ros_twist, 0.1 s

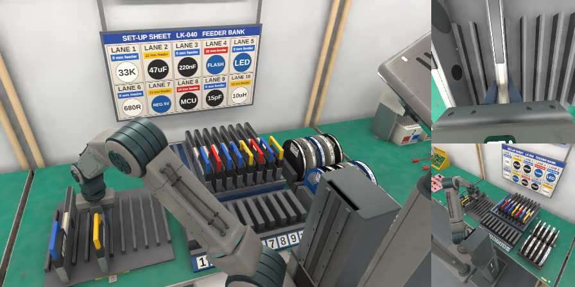R 392 -435 37, 0 0 -100, -100 6 0, 22. Base. Camera 283 298 827, -30 -76 -58, -94 35 3

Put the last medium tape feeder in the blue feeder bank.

twist: {linear: {x: -0.014, y: -0.002, z: 0.190}, angular: {x: 0.00, y: 0.00, z: 0.00}}
gripper: {position: 0.000}
cmd_vel: {linear: {x: 0.000, y: 0.000}, angular: {z: 0.00}}
